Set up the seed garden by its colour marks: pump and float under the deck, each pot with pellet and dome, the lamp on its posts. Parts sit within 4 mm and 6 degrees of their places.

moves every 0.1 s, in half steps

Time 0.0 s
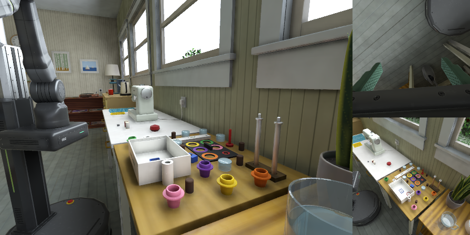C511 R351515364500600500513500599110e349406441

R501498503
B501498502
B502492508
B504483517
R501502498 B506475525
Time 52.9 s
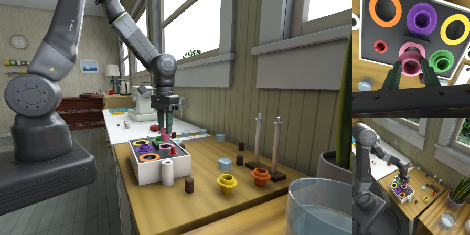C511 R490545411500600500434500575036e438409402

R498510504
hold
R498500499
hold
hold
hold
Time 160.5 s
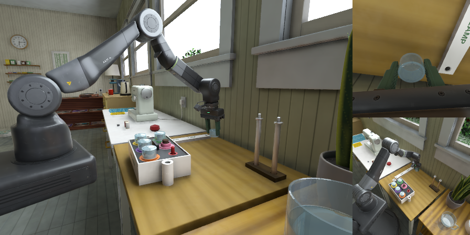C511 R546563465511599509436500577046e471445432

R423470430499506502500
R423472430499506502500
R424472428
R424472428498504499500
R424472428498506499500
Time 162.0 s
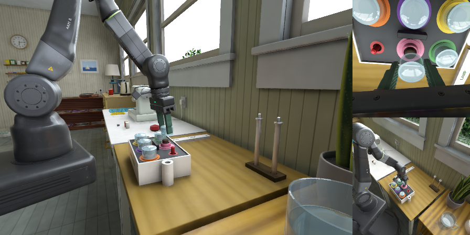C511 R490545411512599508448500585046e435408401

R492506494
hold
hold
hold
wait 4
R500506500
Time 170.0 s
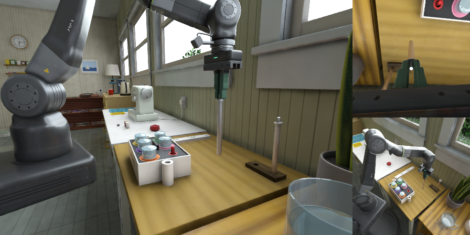C511 R532512386500600500448500585008e448412390

R392478470
R395480469
R396484470
R400486472
R414492475
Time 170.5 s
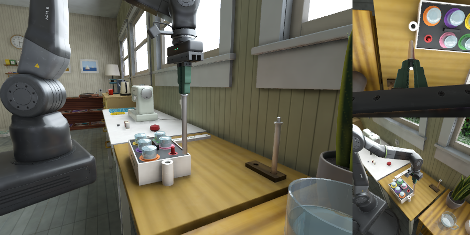C511 R504507378500600500448500585008e424403385

R434498480
R457504487
R474506494
R489506499
R497502501
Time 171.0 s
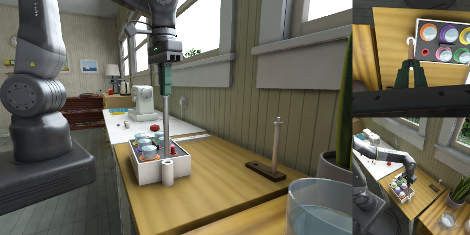C511 R493508374500600500448500585008e415401383

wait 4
R500500500
hold
hold
hold
R499506502
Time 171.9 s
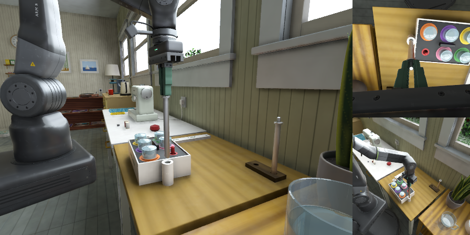C511 R494509374500600500448500585008e416401383

R499514502
R499526502
R497532501
R498534499
R498530499
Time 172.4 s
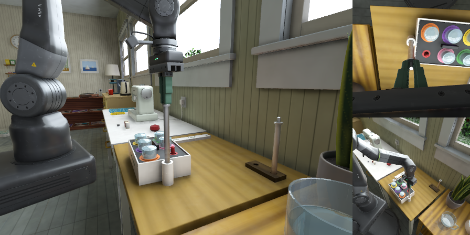C511 R494515374500600500448500585008e420402384

R497530501
R497528501
R499524502
R499518502
R497514501
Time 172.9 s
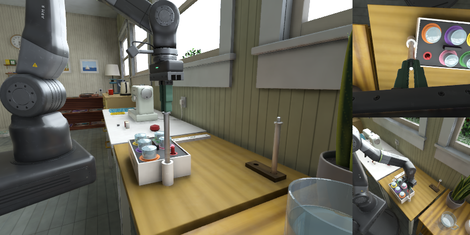C511 R494520374500600500448500585008e423402384

R497516501
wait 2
R497508501
R497500501500500500520
R497498501
hold
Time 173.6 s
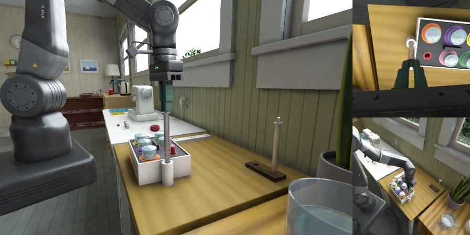C511 R494520374500600500448500585008e423402384

hold
R498496499
hold
hold
R499500502
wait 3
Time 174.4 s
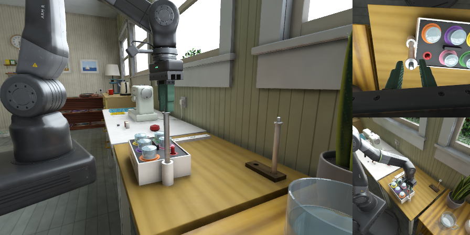C511 R494520374500600500448500585028e423402384

R497486501
R502470501
R517458502
R537458503
R566470506
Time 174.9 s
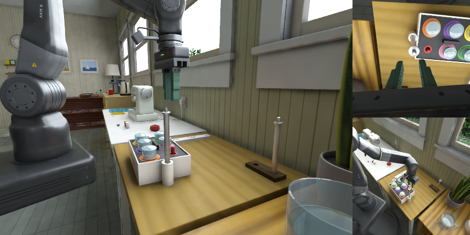C511 R499511375500600500448500585028e421402384

R594484509
R607496509
R609504510
R607508509
R607510509
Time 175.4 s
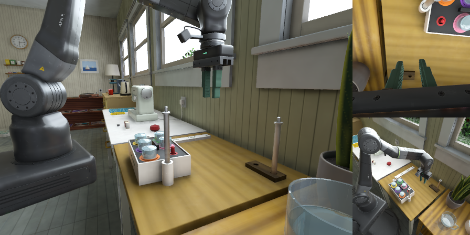C511 R528511377500600500448500585028e444410386

R607510509
R607512509
R606512511
R606512511
R605514510
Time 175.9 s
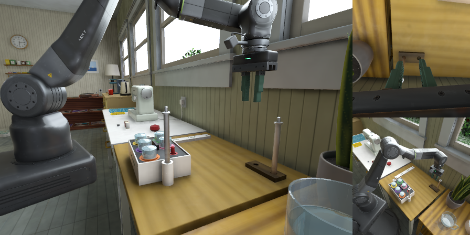C511 R558515380500600500448500585028e468425388

R601516508
R586516507
R569516506
R543514504
R523514503
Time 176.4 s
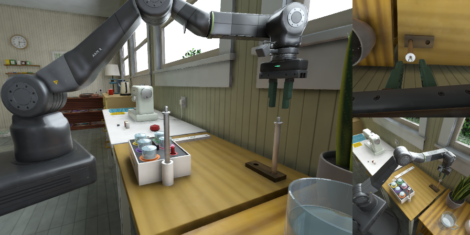C511 R577520382500600500448500585028e485444390

R506506501
R500500500
hold
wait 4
R496496500
hold
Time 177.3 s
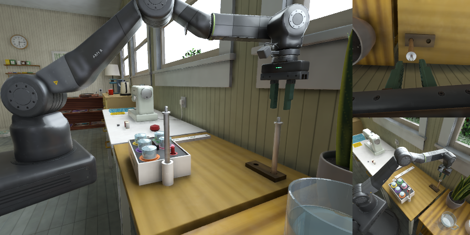C511 R578520382500600500448500585028e486445390

hold
hold
R497512501
R498524499
R498534499
R497536501
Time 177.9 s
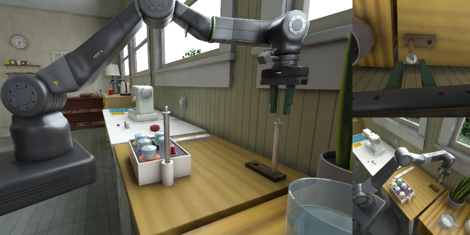C511 R578525382500600500448500585028e487446390

R497528501
R496516500
R496506498
hold
R497498501
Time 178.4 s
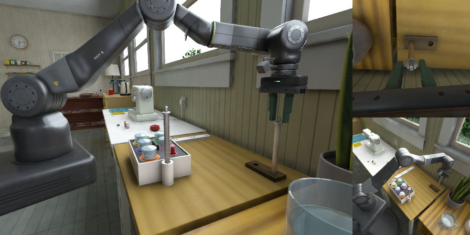C511 R578530382500600500448500585028e488447390

R497498501500500500472
hold
hold
R497498501
hold
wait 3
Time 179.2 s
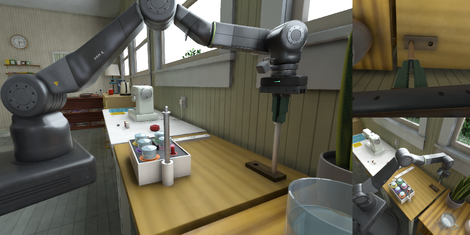C511 R578530382500600500448500585008e488448390

R497484501
R496468500
R487454504
R471450512
R444450530
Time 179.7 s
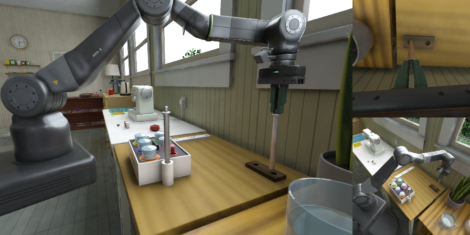C511 R575522383500600500448500585008e484443390

R420456543
R406462549
R402468552
R400472552
R400474552
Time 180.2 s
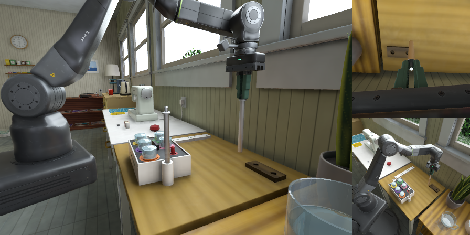C511 R551513396501600500448500585008e464422395

R401474551
R402474552
R401474553
R401474553
R400474552
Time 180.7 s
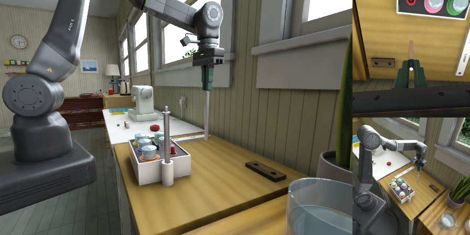C511 R525506410501600500448500585008e441410397

R401474551
R402474552
R402474552
R401474553
R400476552
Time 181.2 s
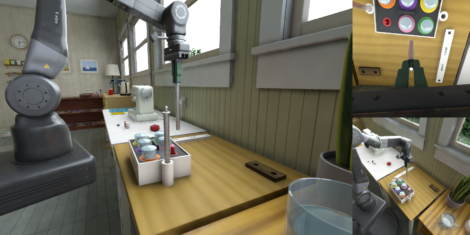C511 R499500424501600500448500585008e419402395

R400482552
R402488552
R407504552
R413520548
R435538535
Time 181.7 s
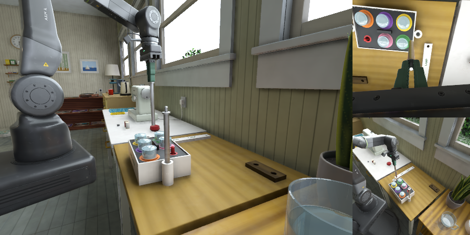C511 R473499437501600500448501585008e405400389

R461548520
R481542511
R493528505
hold
hold
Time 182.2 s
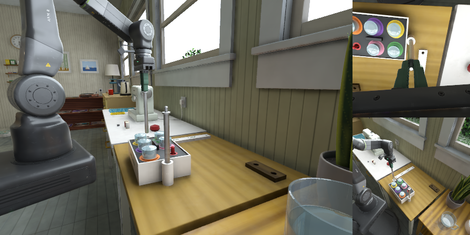C511 R468508440500600500448500585008e406400391

R501500498
hold
hold
R500504500
R497512501
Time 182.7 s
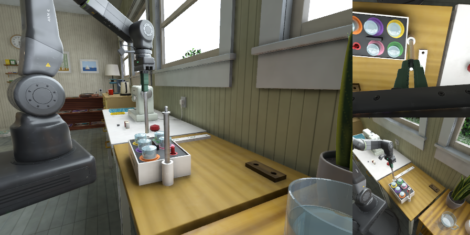C511 R468509440500600500448500585008e407400392

R498524499
R500534500
R500534500
R500530500
R498530499
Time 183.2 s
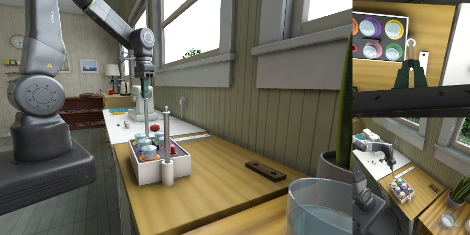C511 R468515440500600500448500585008e410401396

R498528499
R498524499
R500520500
R500514500
R498514499
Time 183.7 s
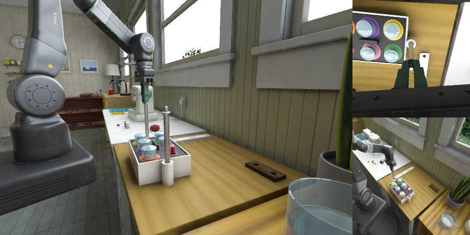C511 R468520440501600500448500585008e411401398

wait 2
R498506499
R498498499499502502520
R500496500
R500496500
hold
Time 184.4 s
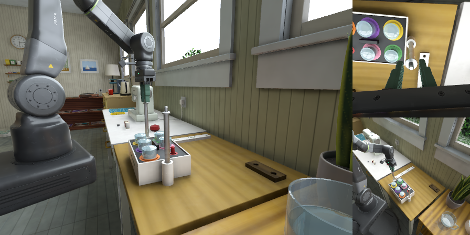C511 R468520440500600500448500586028e411402397

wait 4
R501500498
hold
hold
hold
R498486499
R502472501
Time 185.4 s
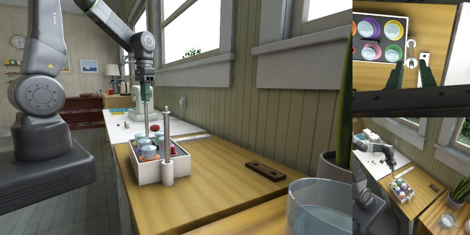C511 R468518440500600500448500586028e411401397

R510470507
R522480518500502500530
R541508534500504500500
R556538548500504500500
R564560555500504500500
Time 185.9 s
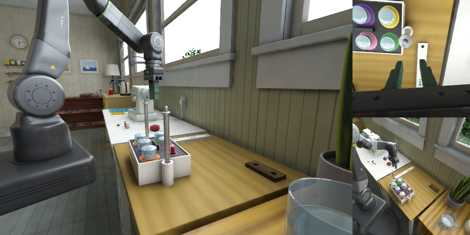C511 R476518447500600500450500587030e417403403

R566568556500506500500
R565570553501506498500
R563572552501506498500
R562572551501506498500
R562574551
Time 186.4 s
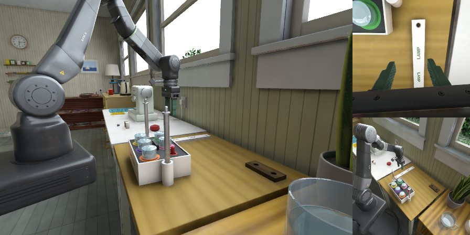C511 R495539463500600499455500589058e437416424

R560574550501504498500
R556572548501506498500
R549564540503506499500
R538554531502504501500
R522538518
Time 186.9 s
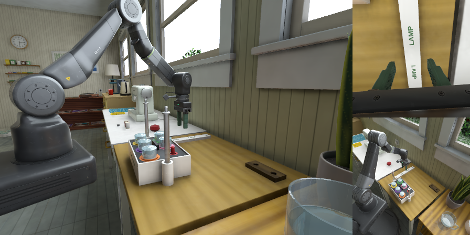C511 R509557474499600500459500591058e452432438

R511524510501502498500
R503510504
hold
hold
hold
R499510497
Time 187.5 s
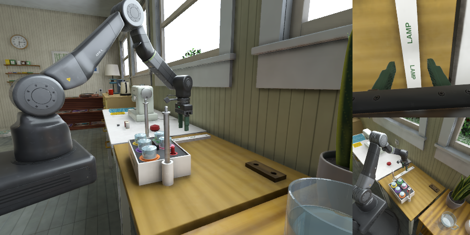C511 R509559475500600500460500591058e454435440

R499526497
R498544499
R500552500
R498548499
R498540499
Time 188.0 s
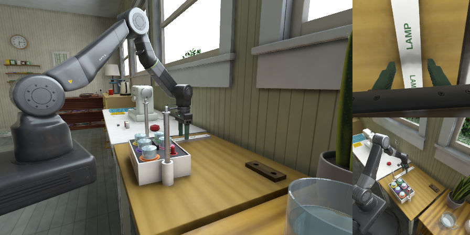C511 R509571475500600500460500591058e457441444

R498528499
R500516500
hold
hold
R499498497500500500471
hold
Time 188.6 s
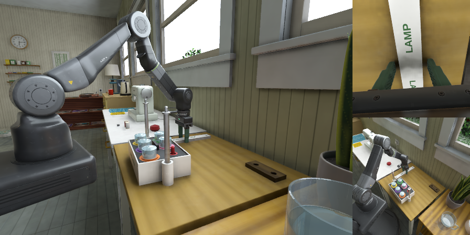C511 R509575475500600500460500591058e459444445

R498500499
hold
hold
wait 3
R498488499500496500500
R499472497500492500500
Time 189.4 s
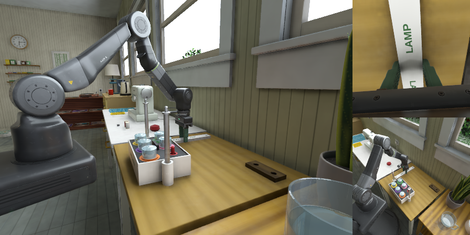C511 R509574475500600500459500591040e458444445

R499446497500482500500
R497424496500474500500
R496410491500466500500
R494406486500464500500
R490408475500462500500
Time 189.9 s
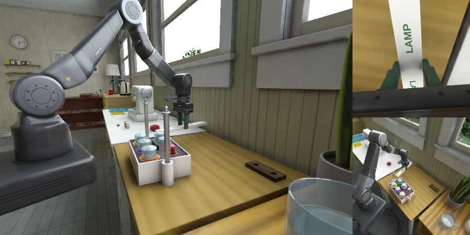C511 R509555474500600500437500578040e452432438

R486410466500462500500
R481414457500462500500
R476420450500464500500
R473430442500464500500
R471436434500462500500
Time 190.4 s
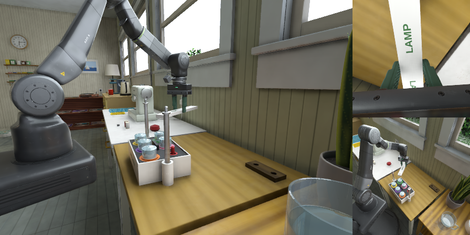C511 R504533462500600501414500551040e441417423

R470444427500462500500
R467450423498464499500
R465458422498464499500
R464460421499462502500
R464462417499462502500
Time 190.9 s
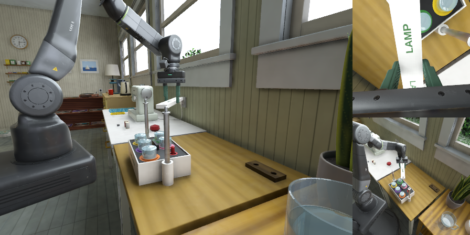C511 R496521443500600500402500522040e429407407

R464462417500462500500
R464462417500462500500
R463464418498464499500
R464470419498464499500
R465478422500466500500
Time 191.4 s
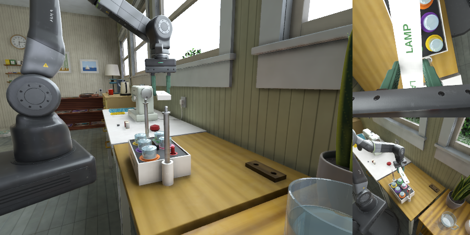C511 R486511419500600500401500483040e414401392

R471490434499470502500
R477500448497476501500
R487510469498484499500
R494512486500490500500
R497508496
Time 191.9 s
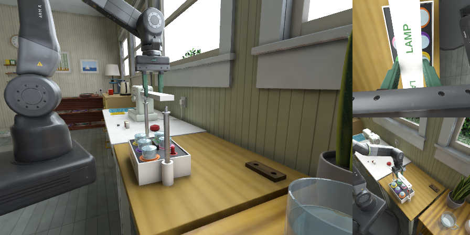C511 R481512407500600500407500464040e408400387

hold
hold
hold
R500506500
R500516500
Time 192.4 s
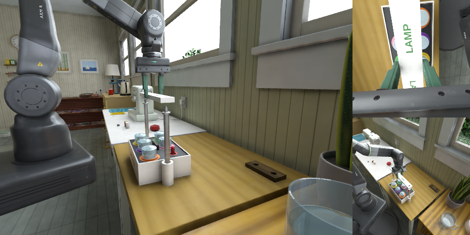C511 R481513407500600500407500463040e409400387

R500524500
R499526502
R499526502
R498522499
R499518497501502498500
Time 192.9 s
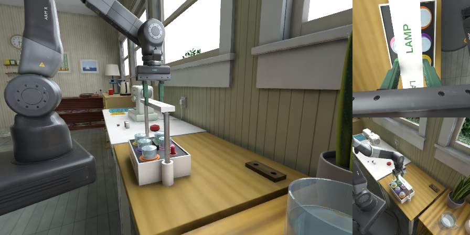C511 R481519407500600500407500464040e413401389

R500514500
R498514499
R500514500
hold
R500516500
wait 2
R498508499
R498500499500500500518
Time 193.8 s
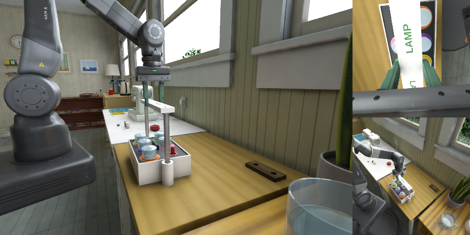C511 R481520407500600501407500464040e413401390

hold
R500498500
hold
hold
hold
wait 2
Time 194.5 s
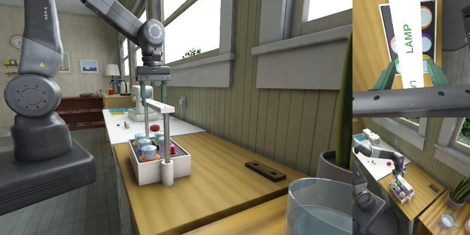C511 R481519407500600500407500464058e413401389

R498484499500500500522
R498466499
R491440495
R479422492
R453426483
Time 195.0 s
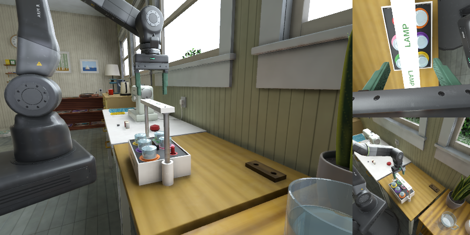C511 R479508406500600501407500464080e404400385

R433444477
R441466479
R461484485
R483496494499500502500
R494500499
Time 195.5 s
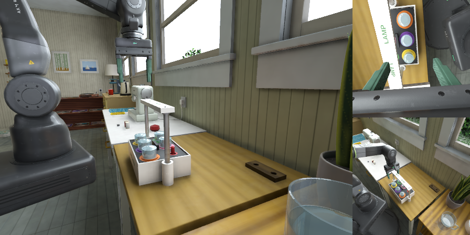C511 R467499402500600501407500464080e388400376

hold
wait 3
R502500501
hold
hold
R499500502
